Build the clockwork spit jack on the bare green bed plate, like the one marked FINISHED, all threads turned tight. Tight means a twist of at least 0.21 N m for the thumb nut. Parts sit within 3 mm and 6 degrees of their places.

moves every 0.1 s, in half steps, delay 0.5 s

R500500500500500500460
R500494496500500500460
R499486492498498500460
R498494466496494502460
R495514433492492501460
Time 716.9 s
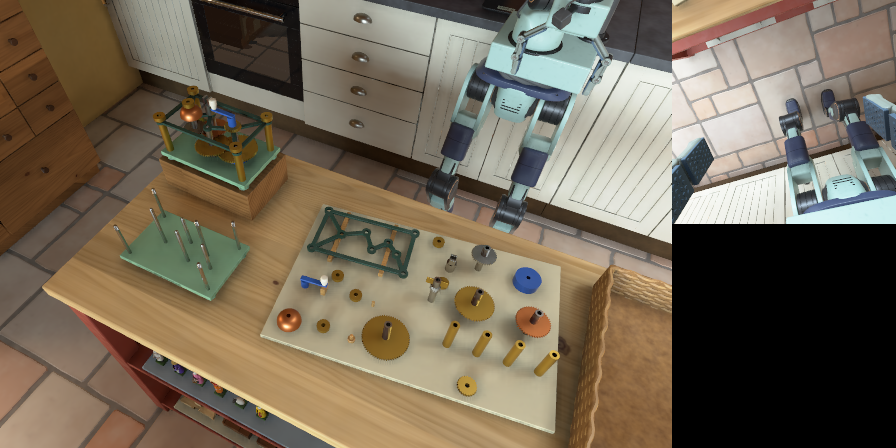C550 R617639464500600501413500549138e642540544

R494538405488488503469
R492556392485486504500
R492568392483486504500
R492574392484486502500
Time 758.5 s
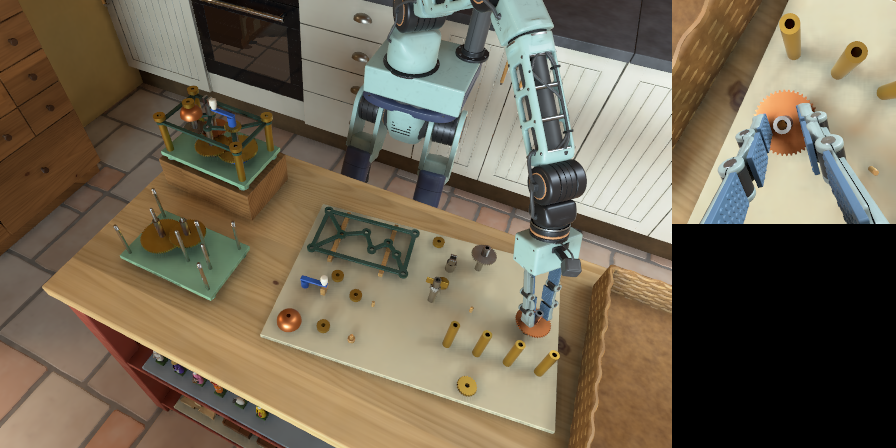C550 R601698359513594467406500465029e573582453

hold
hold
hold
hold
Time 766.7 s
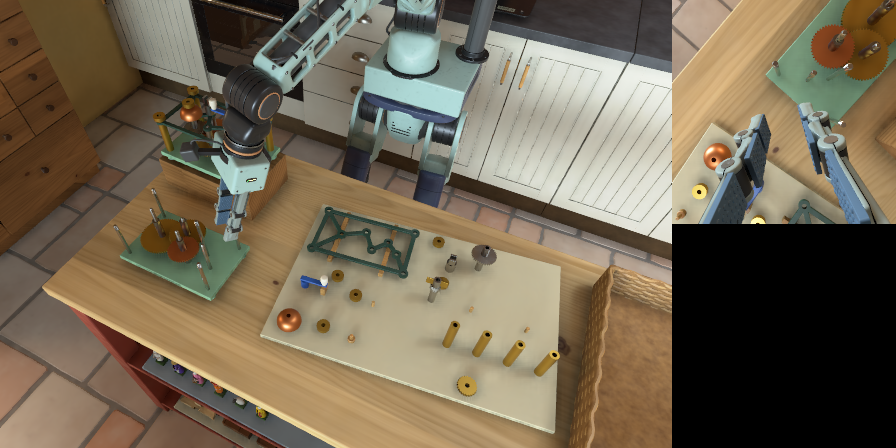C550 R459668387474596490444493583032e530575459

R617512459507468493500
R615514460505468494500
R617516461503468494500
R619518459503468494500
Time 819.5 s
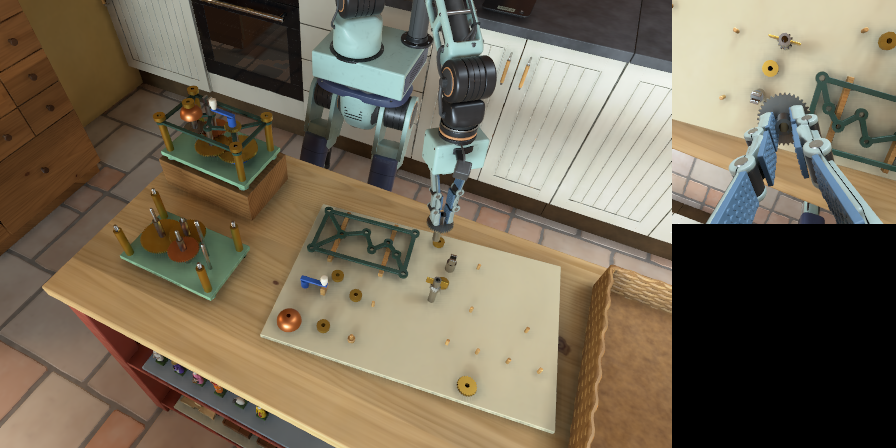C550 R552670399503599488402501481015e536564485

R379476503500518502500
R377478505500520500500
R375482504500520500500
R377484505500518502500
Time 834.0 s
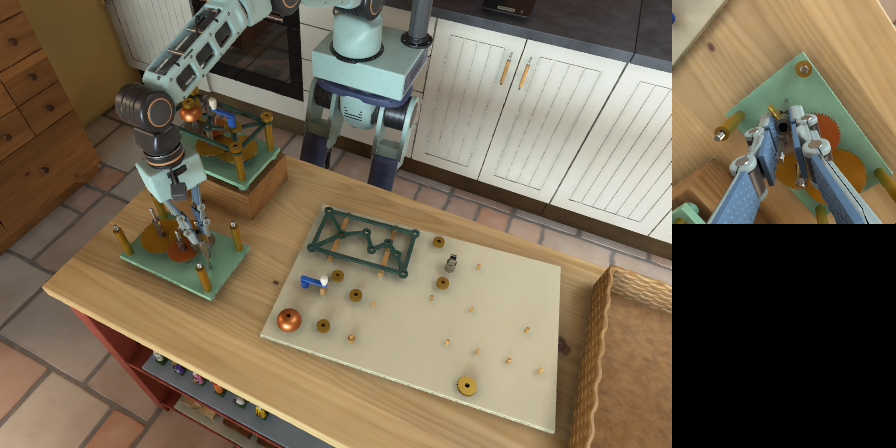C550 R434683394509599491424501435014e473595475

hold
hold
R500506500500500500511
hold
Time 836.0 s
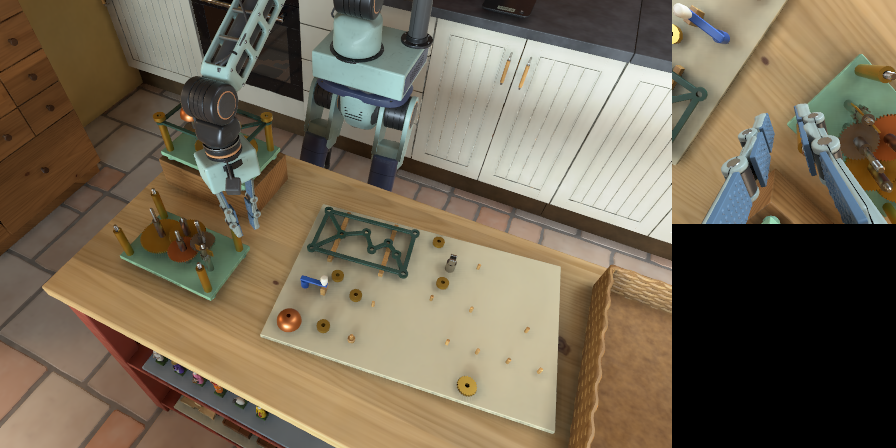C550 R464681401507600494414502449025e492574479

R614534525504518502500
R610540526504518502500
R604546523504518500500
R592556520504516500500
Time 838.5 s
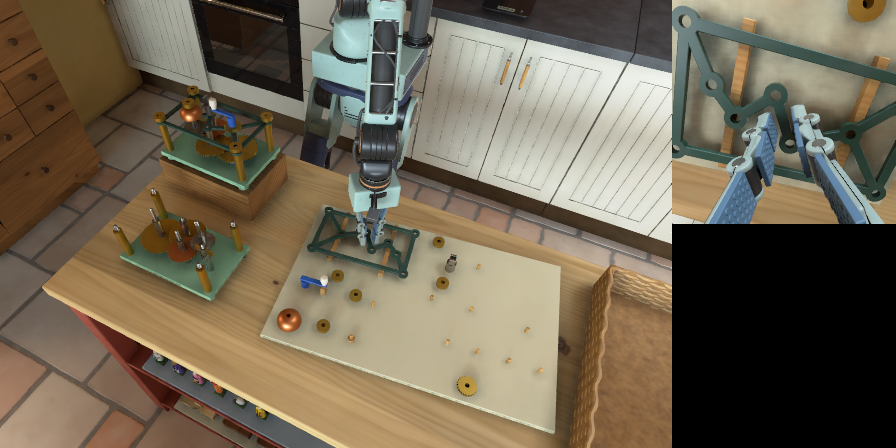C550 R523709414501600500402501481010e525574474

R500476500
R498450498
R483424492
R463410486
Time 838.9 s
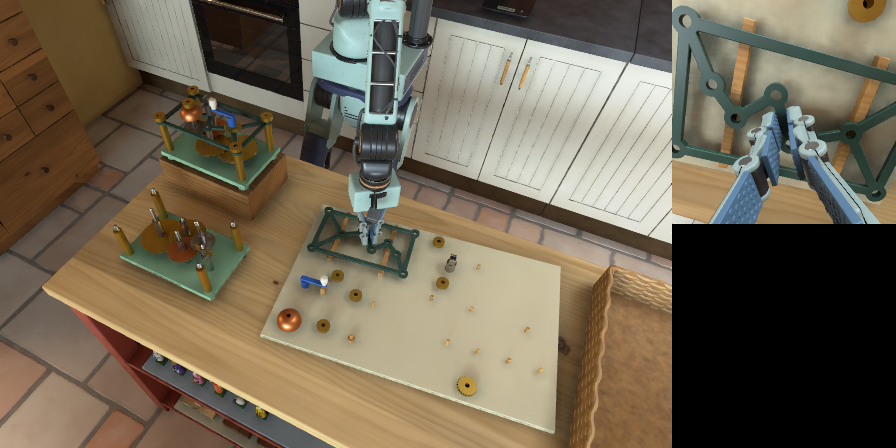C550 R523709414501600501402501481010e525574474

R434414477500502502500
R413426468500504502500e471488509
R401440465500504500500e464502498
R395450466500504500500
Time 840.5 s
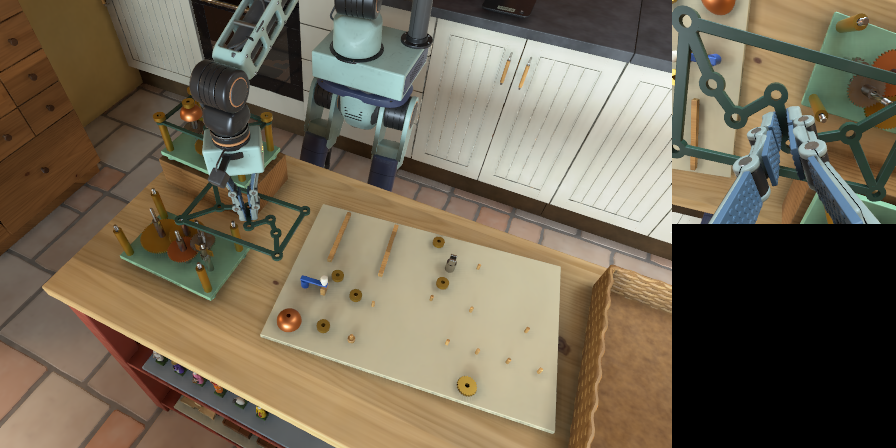C550 R456671401502600500401502489010e496575477

R447522510
R481516504
R500506500
hold
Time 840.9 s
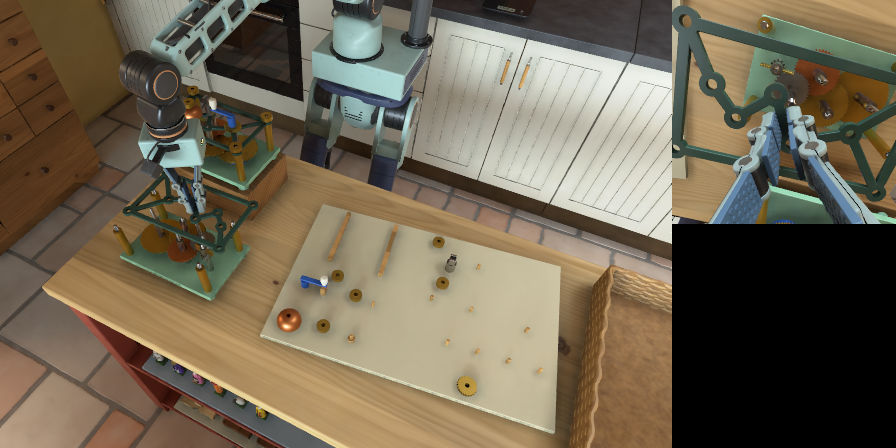C550 R430671404502600500400502492010e481584476

hold
hold
R502504500
R502512498
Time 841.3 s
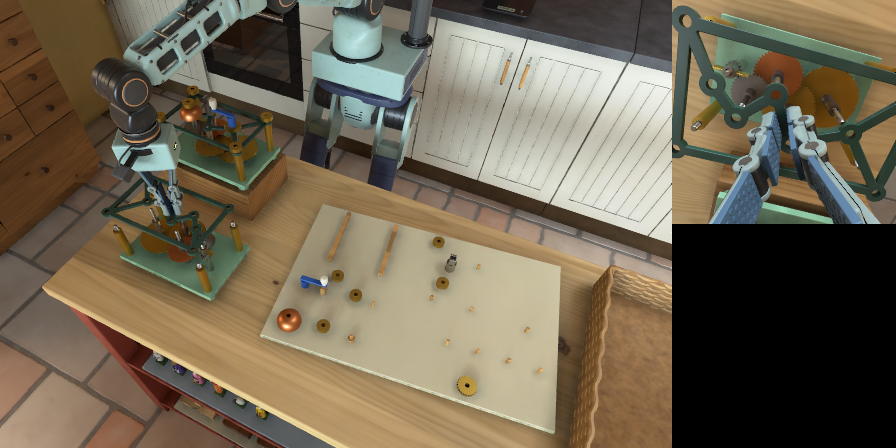C550 R420676407501600500400501493010e473593476

R502516498
R500516500
R500516500
R500516500
R500516500
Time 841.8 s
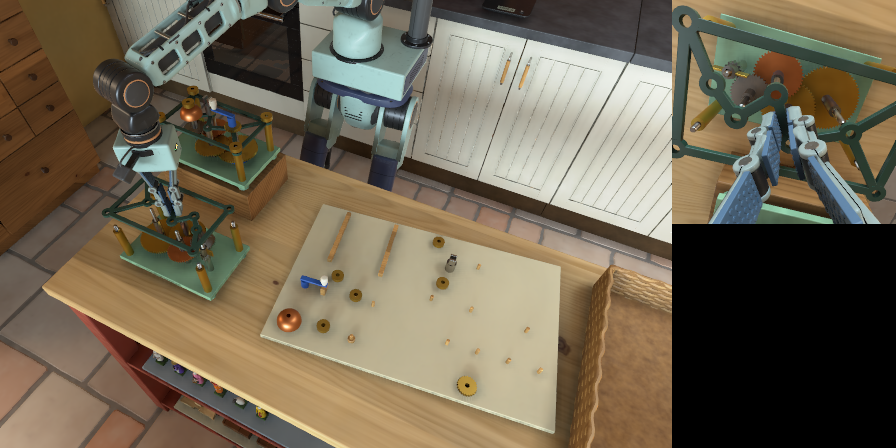C550 R420676407501600500400501494010e473593476

R500514500
R500514500
R500512500
hold
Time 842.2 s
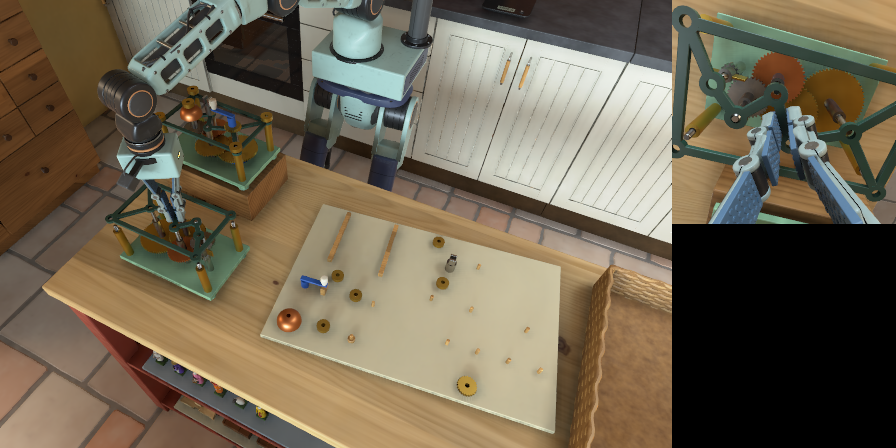C550 R420681406501600500400501494010e473595475

hold
hold
R502496502
hold
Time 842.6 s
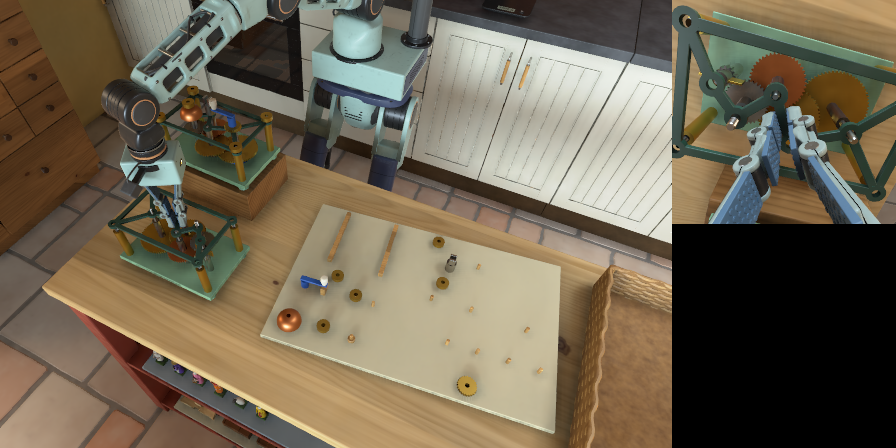C550 R420685406501600500400501494010e473596474

R500502500
R500508500
R500512502
R502510502498500502500
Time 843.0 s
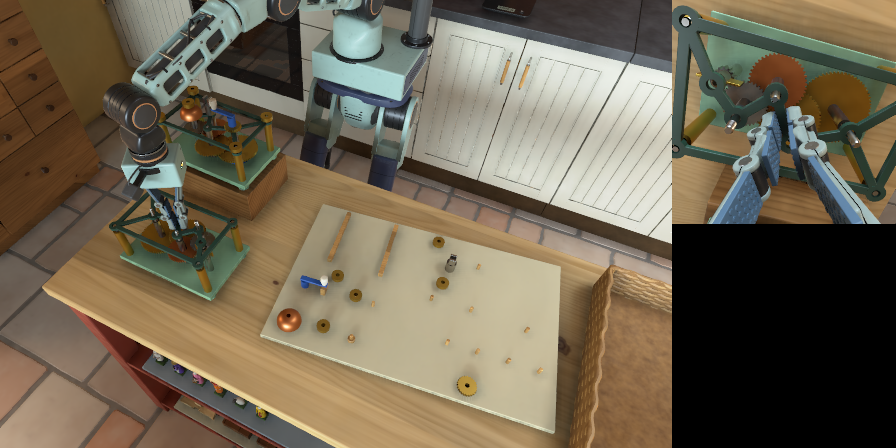C550 R420686406501600500400501494010e473596474

hold
hold
hold
R500502500500500500510
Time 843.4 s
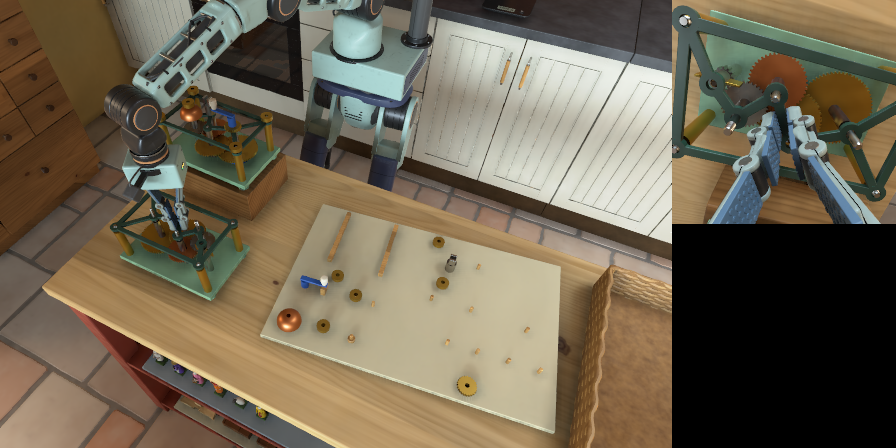C550 R420687406501600500400501494010e473596474

hold
hold
hold
R500488500
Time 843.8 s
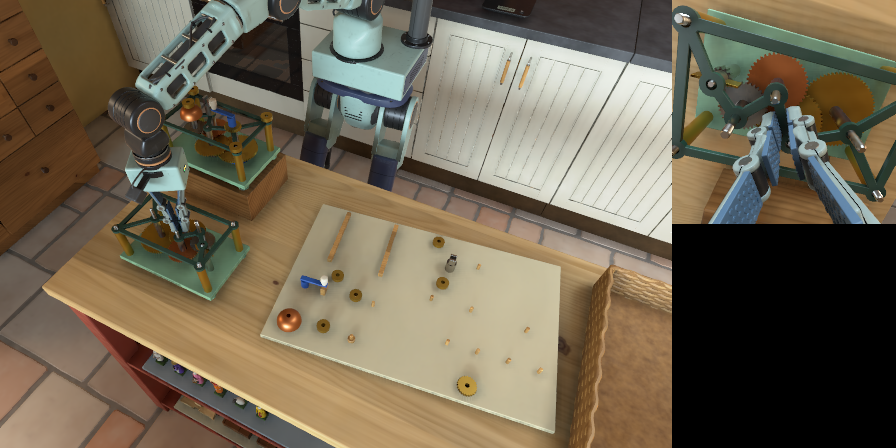C550 R421689407501600499400501494010e473596474

R500464500
R504440498
R508424497
R528434485496498498522
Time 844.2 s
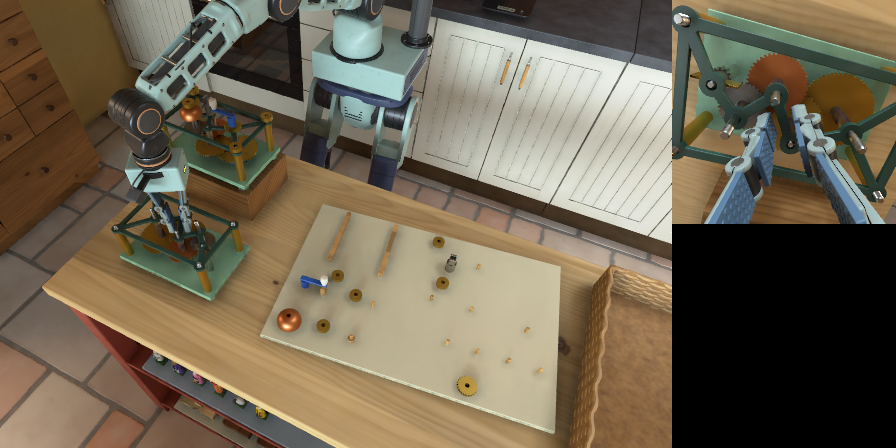C550 R421689407501600499400501494020e473596474

R560462466492496497500
R588492449488494497500
R603508439486494498500e553466492
R605518439486496498500e554476488
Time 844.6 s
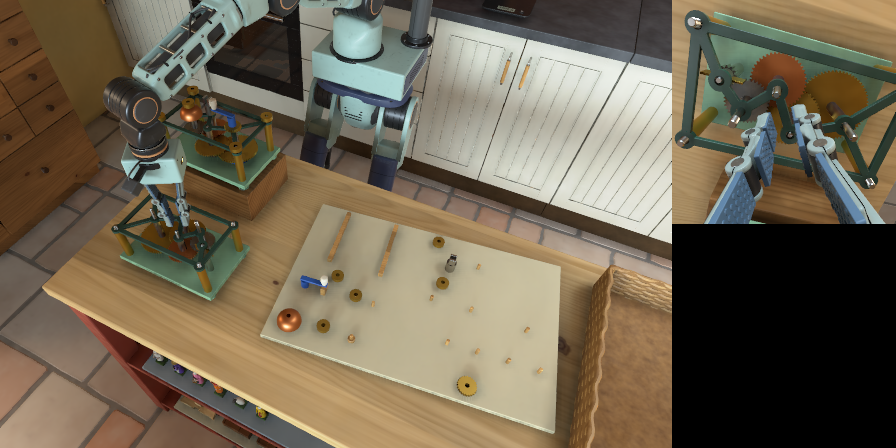C550 R421682406501600499400501494020e474593475

R605526439486494496500e548486487
R601530441486494496500e542494486
R603536439486496498500
R603540441486494498500
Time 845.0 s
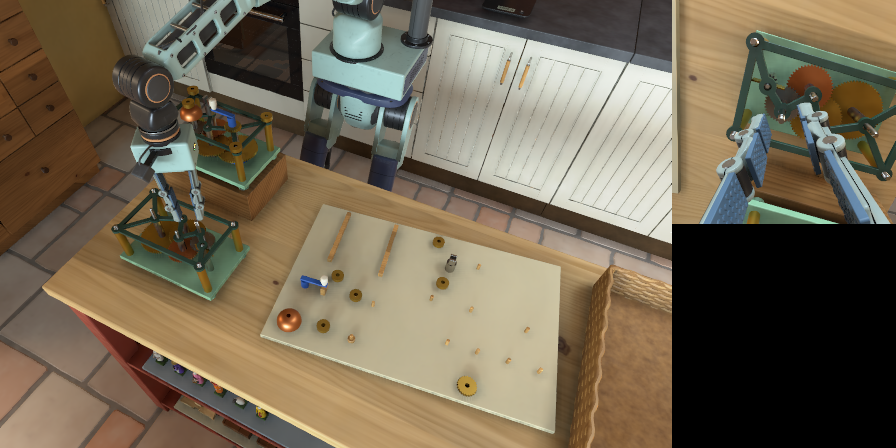C550 R433673399502600493400502491037e480586476

R603542441486494498500
R597546442486496498500
R597550444486496498500
R592560446486494498500
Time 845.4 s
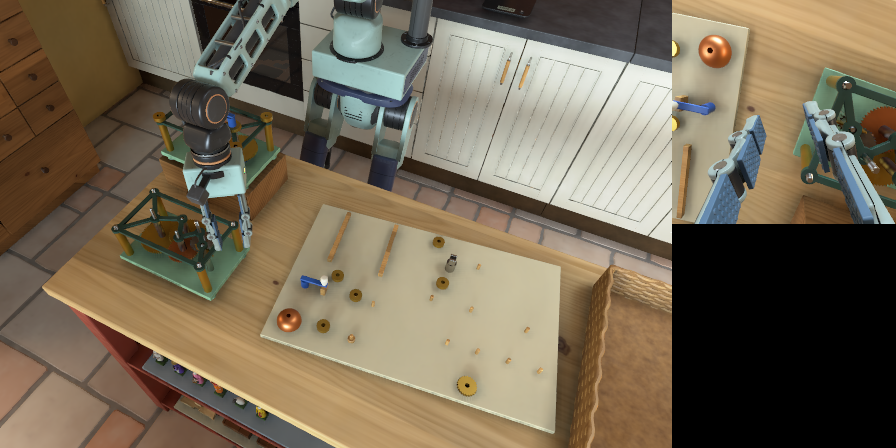C550 R456678386504599483401502487042e491582473

R580564450486494498500
R558558464490496499500
R532542481
R509522495
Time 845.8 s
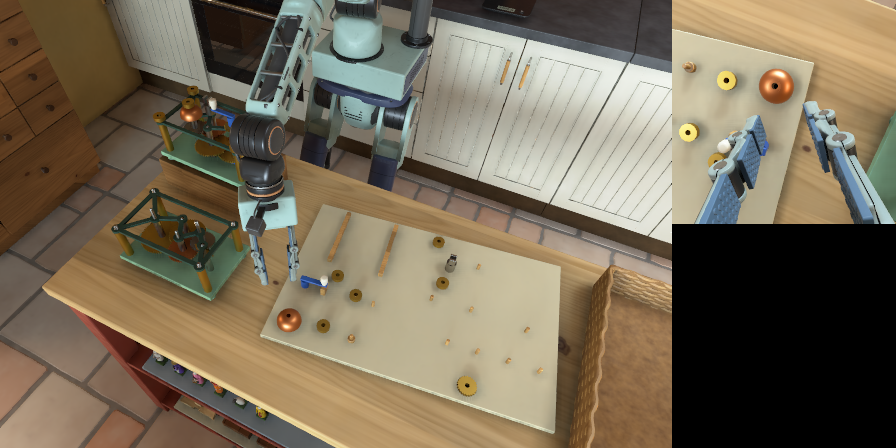C550 R481689371506596473402501483042e501587467

R502508498498500498500
R500502500
hold
hold
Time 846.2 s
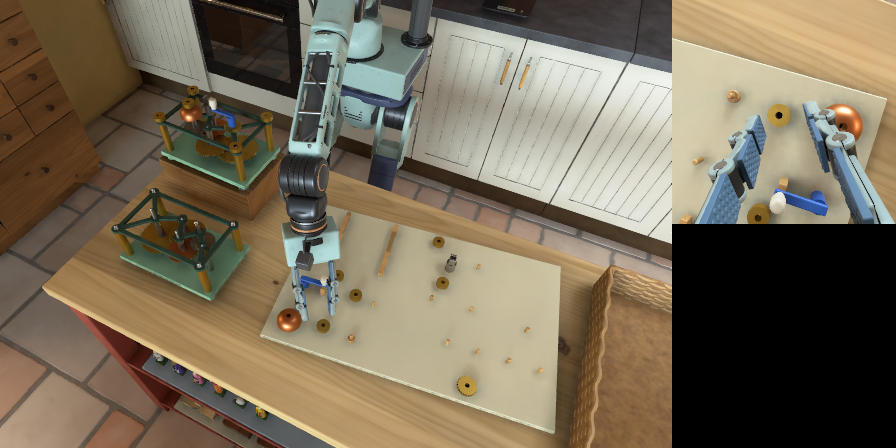C550 R497702362507594466402500479042e506595462

hold
hold
R498500500
hold
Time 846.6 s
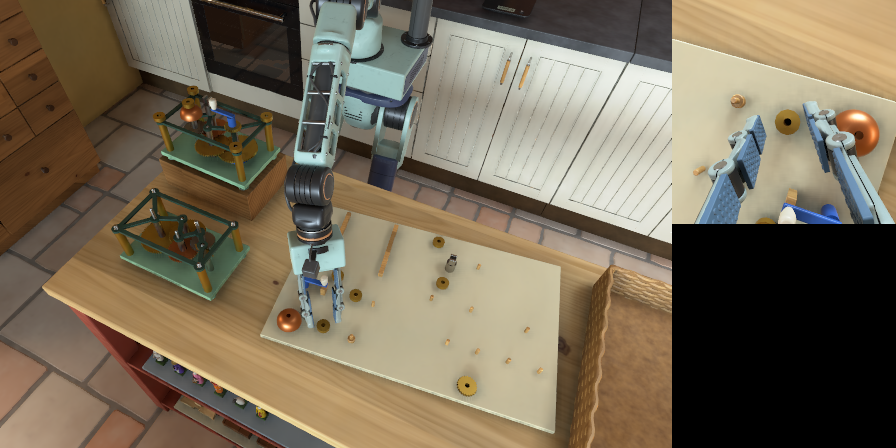C550 R497704361508593465402501479042e506596462

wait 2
R500512500
R500526500
R500532500
R500530500
R500518500
hold
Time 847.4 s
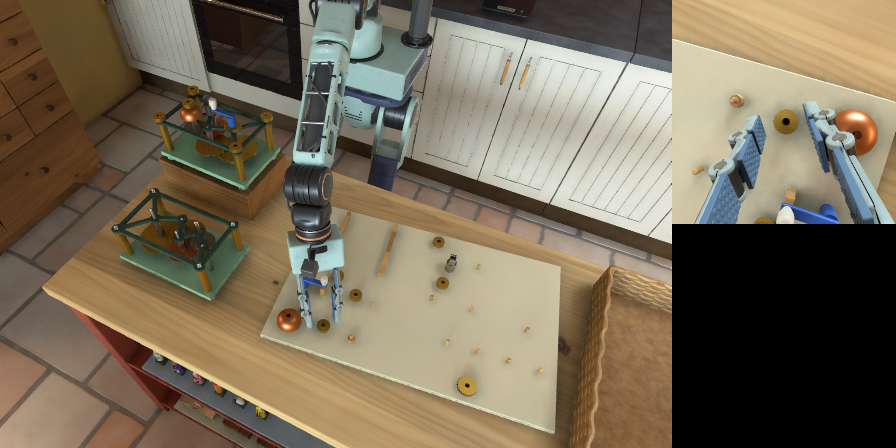C550 R497704361508593465402501479042e505596462

hold
R500500500500500500460
R500502500500500500460
R500500500500500500460
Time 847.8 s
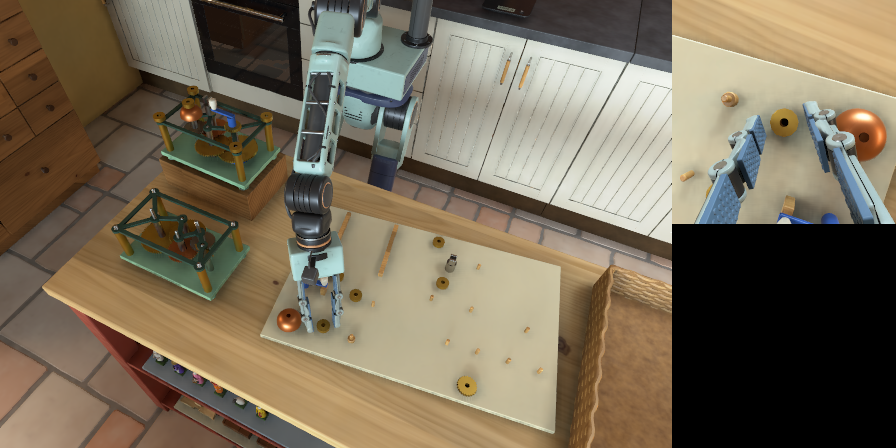C550 R497711362508594465402501479042e505600460

R500500500500500500465
R500500500
hold
hold
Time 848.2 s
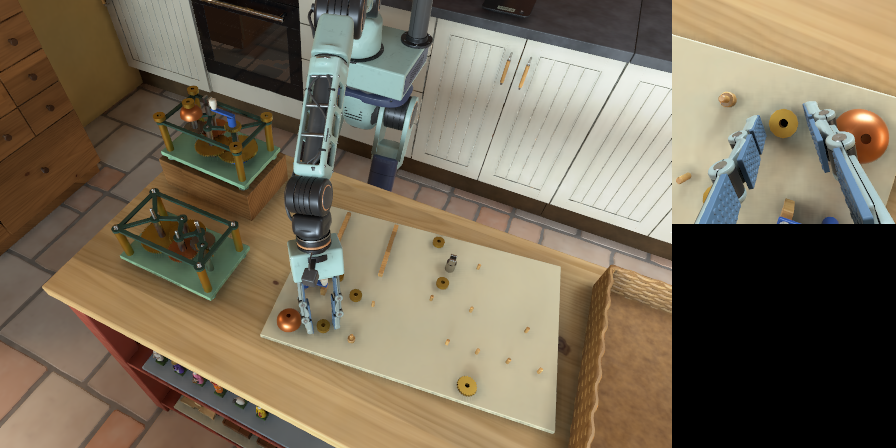C550 R497711361508593465402501479040e505600461

hold
R500478500
R498454502
R483432506
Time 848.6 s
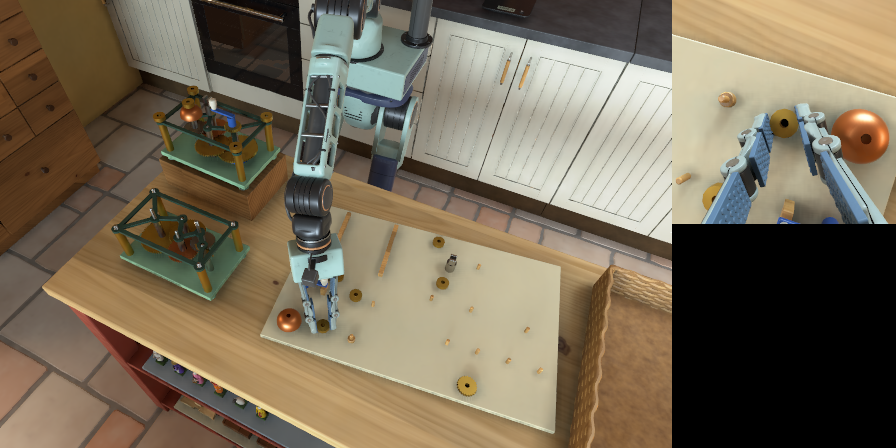C550 R497711361508593465402501479026e505600460

R464426514
R435430523
R414438529500498500500
R400446533
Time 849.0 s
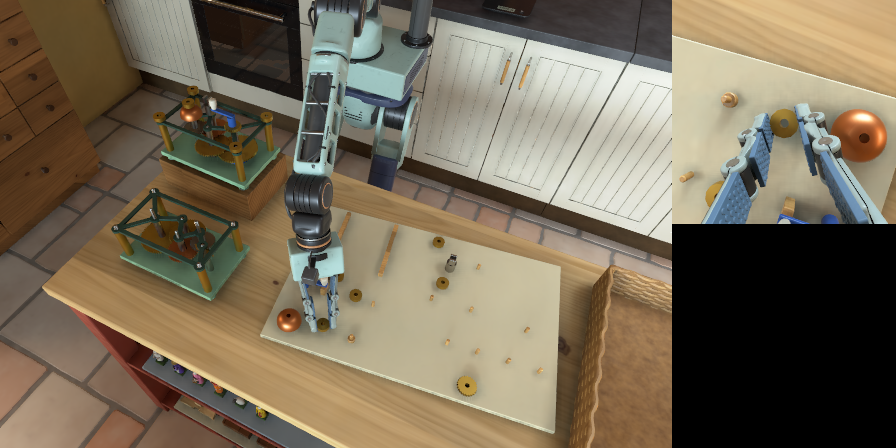C550 R497708361508593465402501479026e505599461

R396452535
R394460535500498500500
R392466534
R394470535e452502517
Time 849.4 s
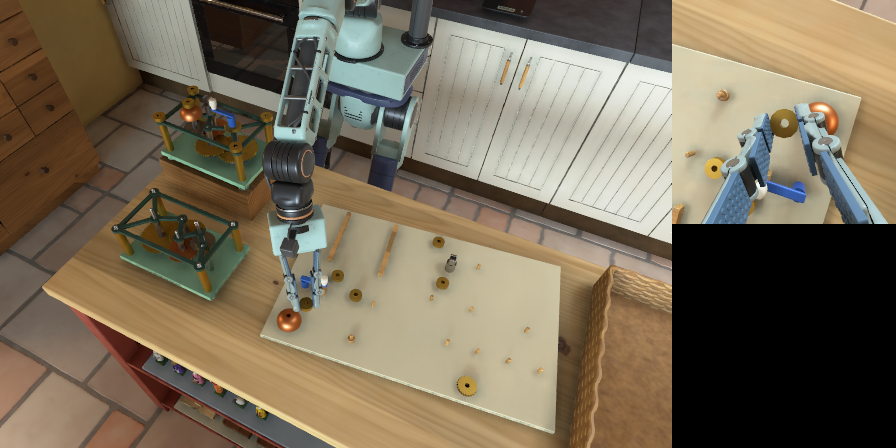C550 R483691366508593465402500479026e498587468

R393478537502498500500e456508519
R396490535
R408500528500498500500
R446508516
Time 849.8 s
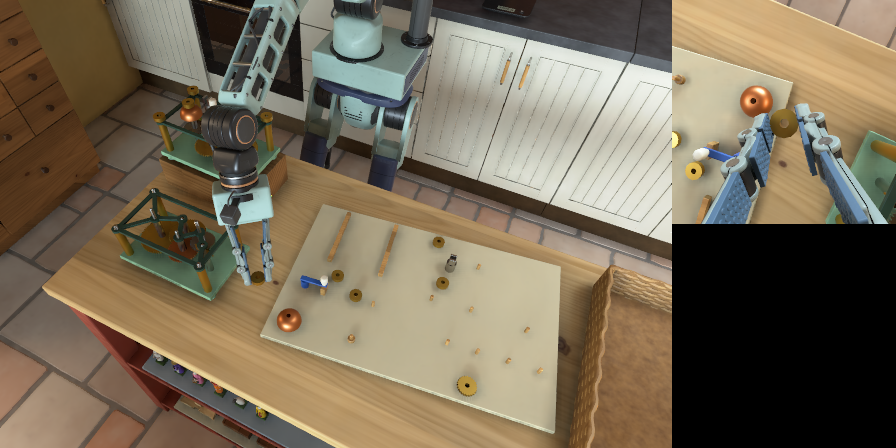C550 R460681374509593465403500477026e486583474

R479510508
R498508502
hold
hold
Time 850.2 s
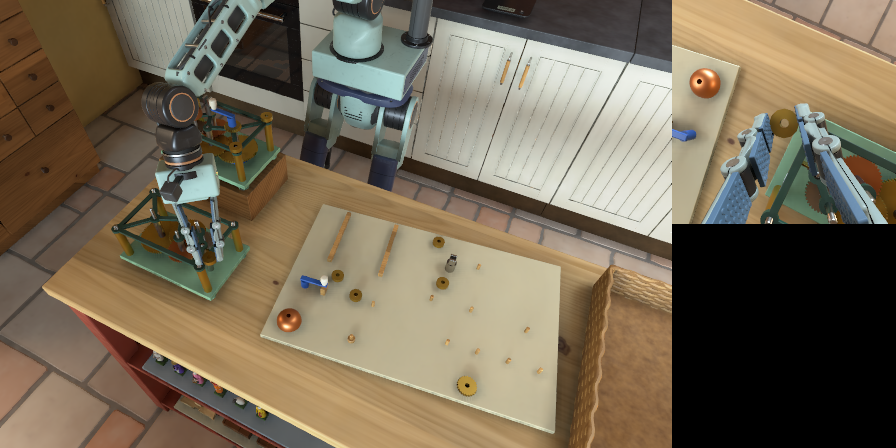C550 R440678381509593465403501476026e478585477

R500500500
hold
R498506500
R498512500
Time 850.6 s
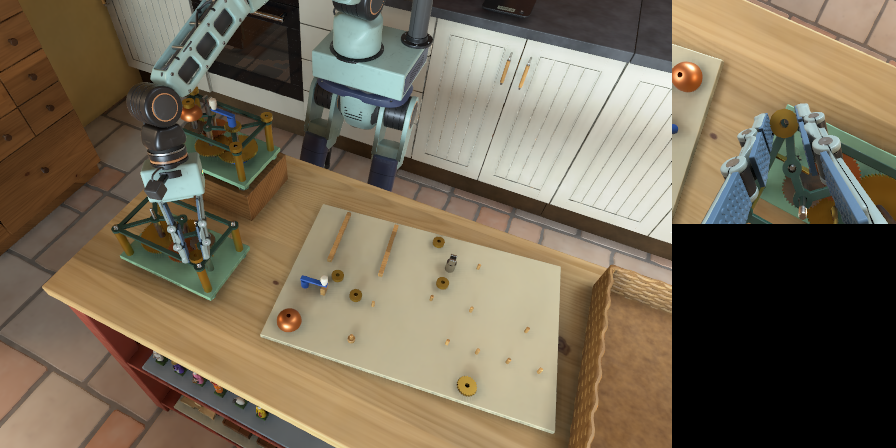C550 R435680382509593465403501476026e474588478

R498516498500500502500
R500514498
R500514500
R500512500
hold
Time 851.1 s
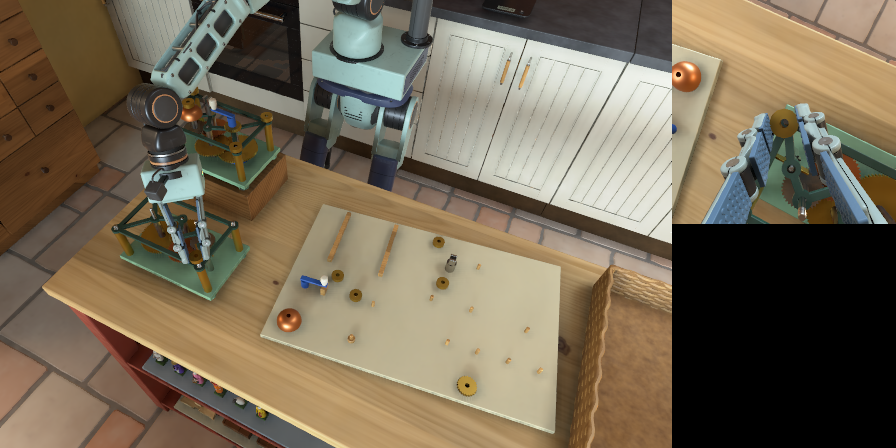C550 R435681382509593465403501476026e474588478

hold
R502502500500546500500
R504502500500592500500
R504502498500608498500
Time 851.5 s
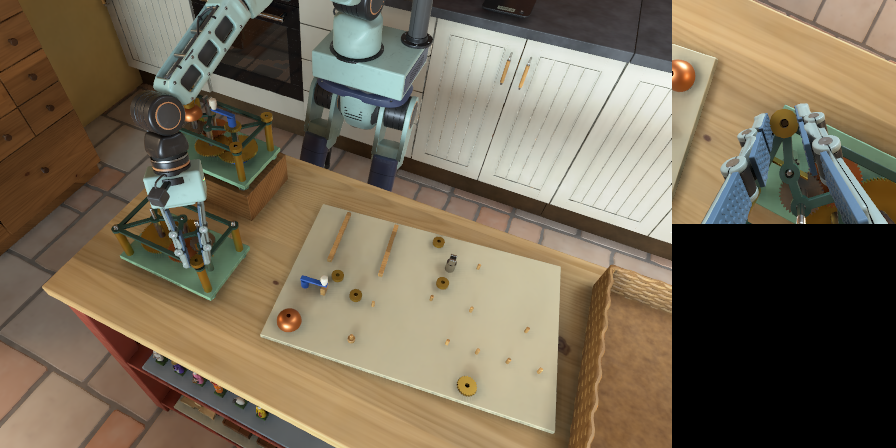C550 R435684382508593465403500476025e474589477

R504502498502608498500
R504502496500606498500
R504500496498602498500
R504500496498562500500
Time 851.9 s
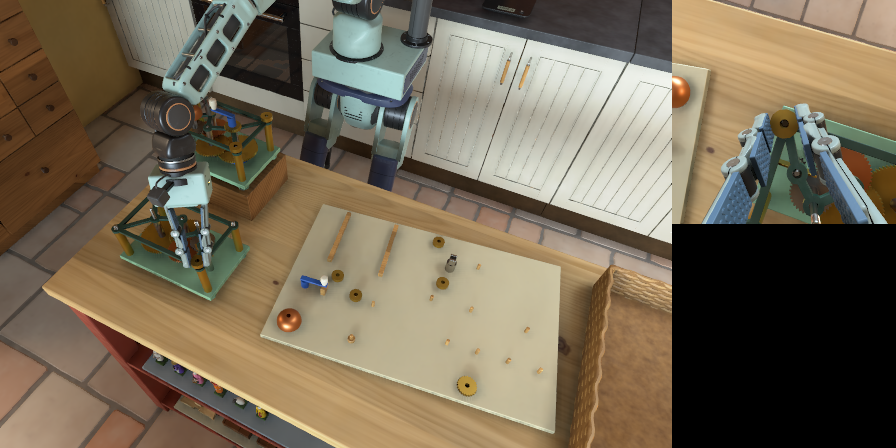C550 R435684382500593464400499500025e477587477

R502500498498520500513
R502498500498496498500
R500498500498480498500
R498498502498448498500e467468525
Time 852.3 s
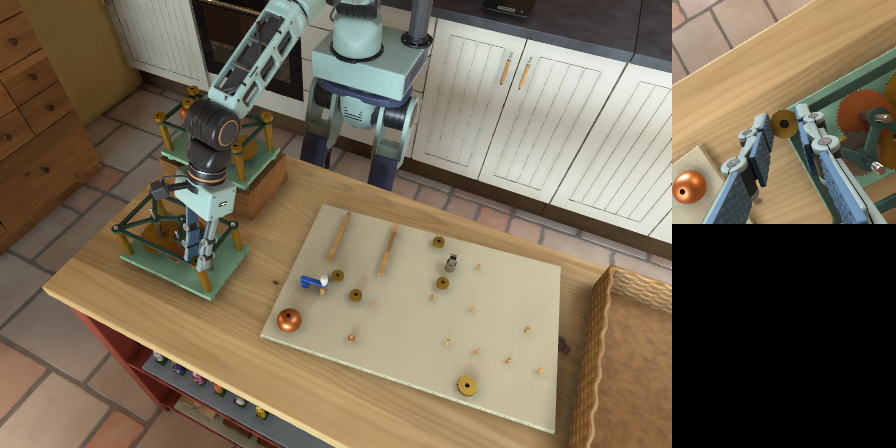C550 R436685382474594477431499573025e498586468

R496500504500416498500
R494500503500402500500
R494500501500402500500
R496500500502400500500
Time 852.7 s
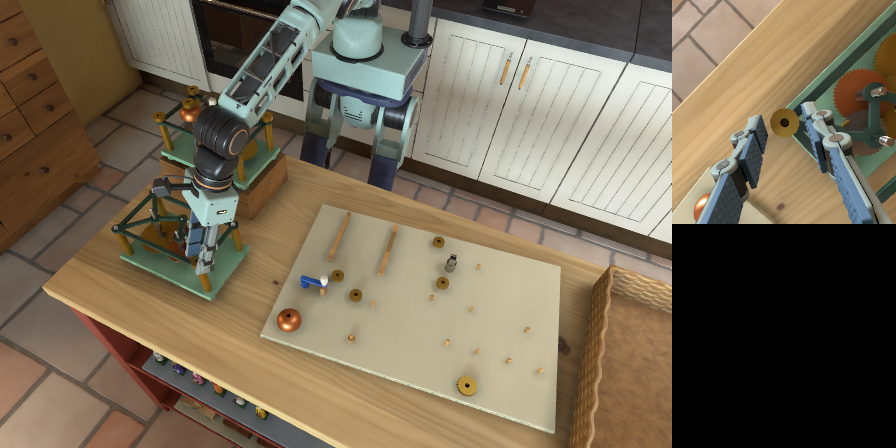C550 R436684382472594479440500580038e502589466

R494498501502400500500
R496500500500406498500
R496502500500412498500
R496502500500440500500
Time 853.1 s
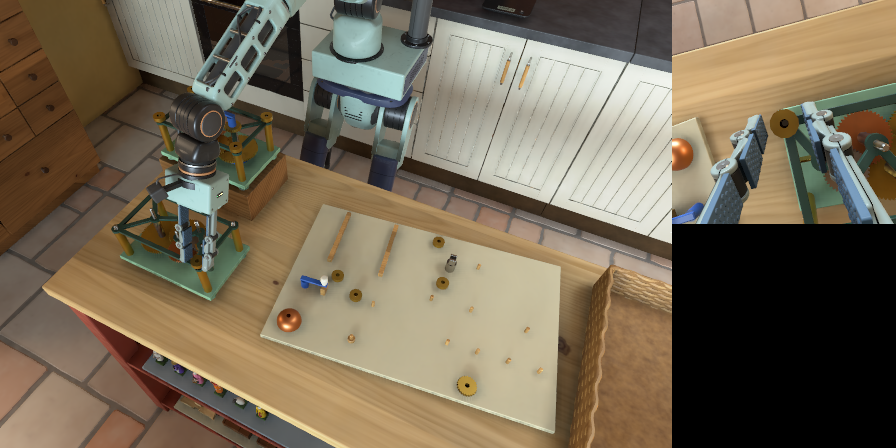C550 R436685382488594467406500534038e491584472

R498502500500478500477
R502500500500498500500
R502500500500506500500
R502500500500538500500
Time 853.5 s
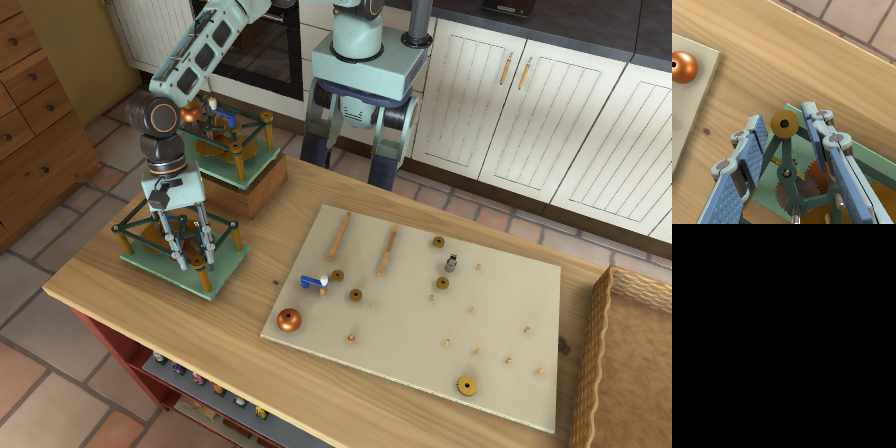C550 R435684382514594468408500461038e473592476

R502500500500576500500
R504500498500598500500
R504500498500606498500e588444484
R504500496500608498500
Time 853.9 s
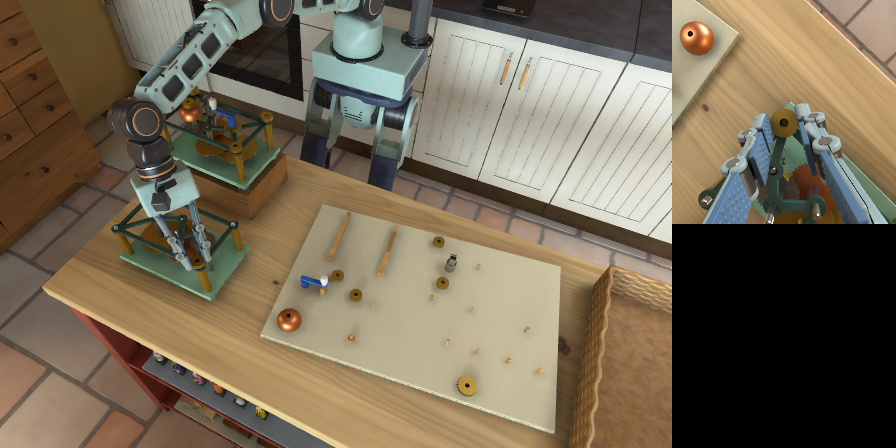C550 R435684382519594471415501447026e468601475

R504500496500610498500
R504500496500608498500
R503500494500608498500
R503498494498604500500
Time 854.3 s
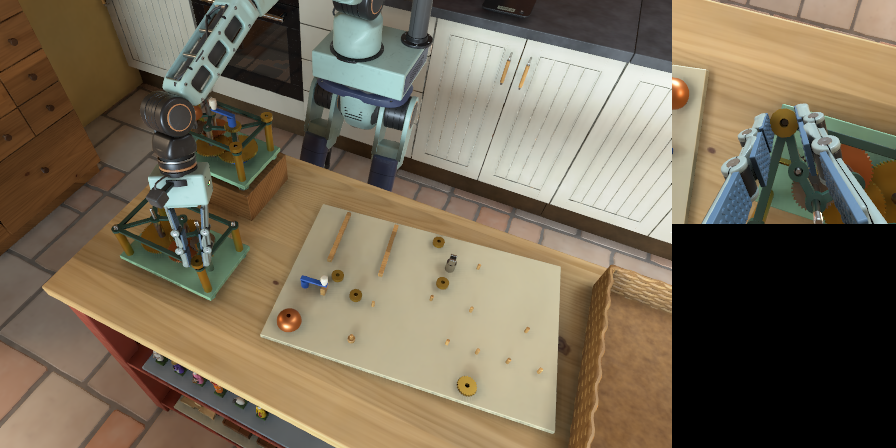C550 R435684382499594466400500502025e477587476

R501498494498596500500
R500498496498576500500
R500498496498540502500
R500498498498506502513
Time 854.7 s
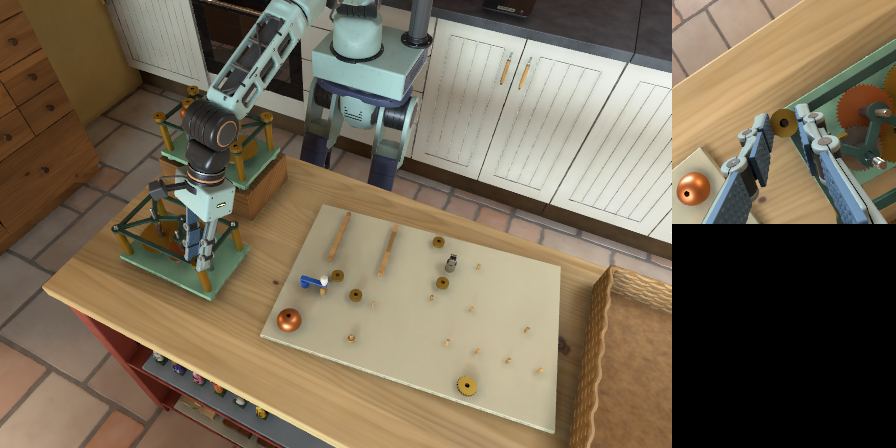C550 R436685382474594479436500576025e498587468

R500498498498490500500
R500498500498466500500
R500498502498430500500
R500500504500404500500
